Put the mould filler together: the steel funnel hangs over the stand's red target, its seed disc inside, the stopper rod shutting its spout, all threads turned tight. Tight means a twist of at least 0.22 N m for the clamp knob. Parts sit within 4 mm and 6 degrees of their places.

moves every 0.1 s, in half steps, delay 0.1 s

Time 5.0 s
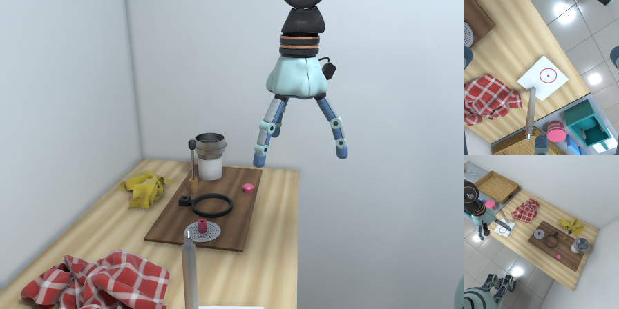C524 R528556388499600500524500403142t500418647i571541647m429541647e614492375

hold
B501498500
B504494500
B509488500
B513482500
B517477500
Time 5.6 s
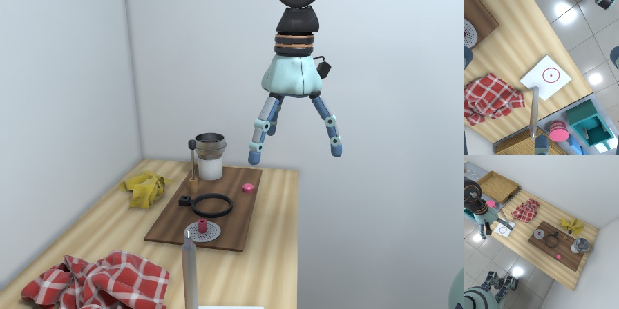C524 R525556391499600500524500403142t500418647i571541647m429541647e611492377

B520473500
B522469500
B524466500
B525465500
B525465501
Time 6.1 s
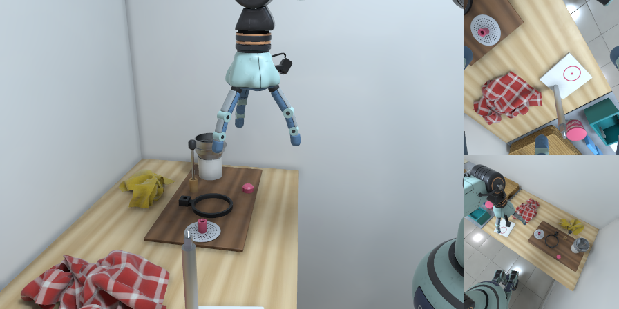C524 R509556404499600500524500403142t500418647i571541647m429541647e597492390

B525466501
B523468500
B521470500
B519474500
B516479500
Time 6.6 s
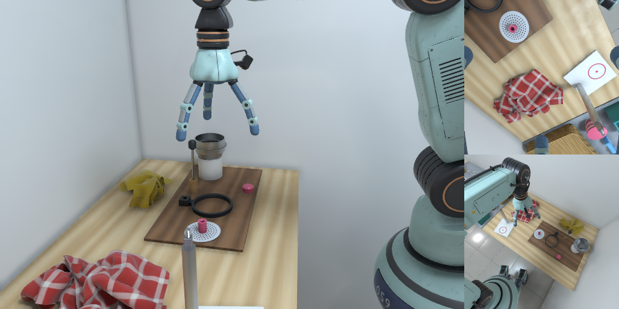C524 R493556419499600500524500403142t500418647i571541647m429541647e580492404

B512484500
B507489500
B503495500
hold
hold
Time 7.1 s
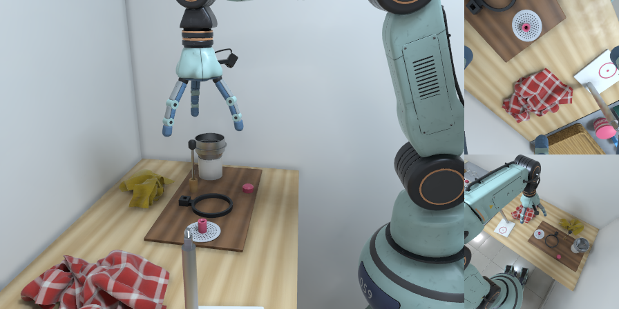C524 R487556424499600500524500403142t500418647i571541647m429541647e572492411

hold
hold
R500494515500502500500t500503500i497498500m503498500
R502496530500506500500t500505500i496498500m504498500
R504524552500510500500i496498500m504498500
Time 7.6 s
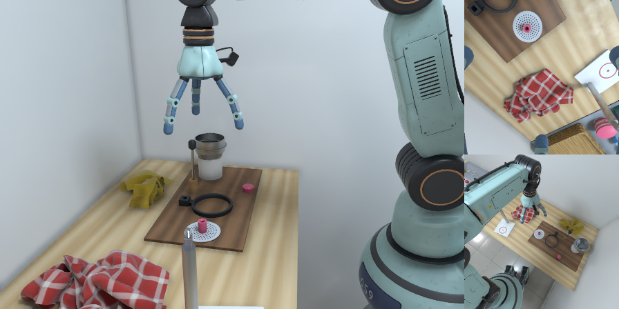C524 R487555426499600500523500403142t500420647i569540647m431540647e573492411

R507558573500514500500t500504500i496498500m504498500
R507582584500520500500t500503500
R506596586500524500500t500501500i499500500m501500500
R507602584502526499500t500508502i489494503m511494503
R508604581502526499500t500501500i499499500m501499500
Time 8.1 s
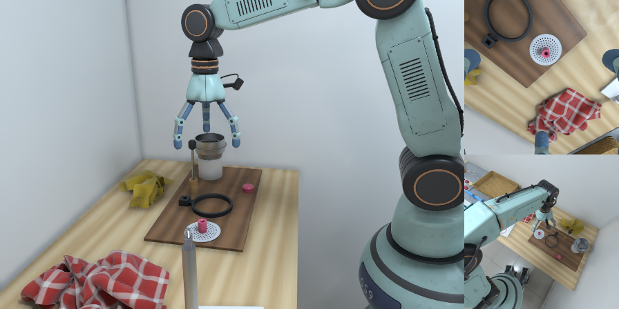C524 R488575446500600499505499400133t500425647i564537647m436537647e568494416

R506606578502524499500t500508502i489493502m511493502
R507610573502524499500t500497499i504502498m496502498
R505604559502520499500
R503594544503516501500i507504498
R502570525501510502500
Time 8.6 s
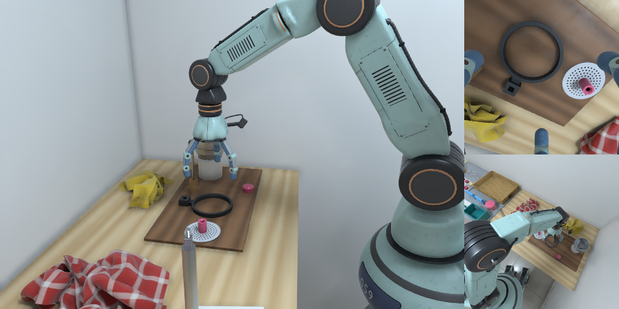C524 R489603466501600499484500401127t500427647i561535647m439535647e557501426

R501546508501504502500
R501524502
hold
hold
hold
hold
